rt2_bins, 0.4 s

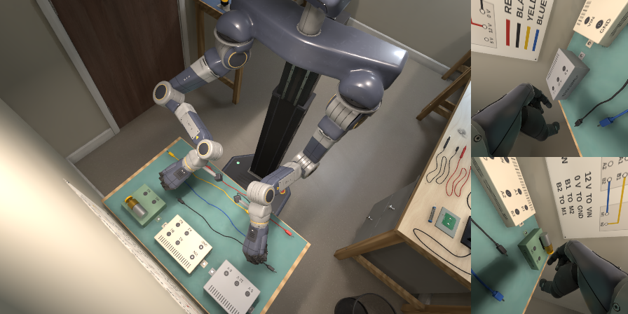R 482 -201 934, -1 -58 -81, 100 -1 0, 20, tips 15 23 124, 15 71 126, 6 44 74, -10 40 66, -22 39 59. L 511 229 927, 1 58 -81, -100 3 0, 20, tips 15 -23 124, 15 -71 125, 6 -44 74, -10 -40 66, -21 -39 60. Base. Camera 704 167 1819, -45 -22 -87, -56 82 8

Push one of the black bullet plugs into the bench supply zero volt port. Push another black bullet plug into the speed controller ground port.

0 137 166 78 96 128 129 202 128 128 128 128 128 128 128 128 128 128 128 128 128 128 128 123 162 81 159 128 127 202 128 128 128 128 128 128 128 128 128 128 128 128 128 128 128 128 128 128
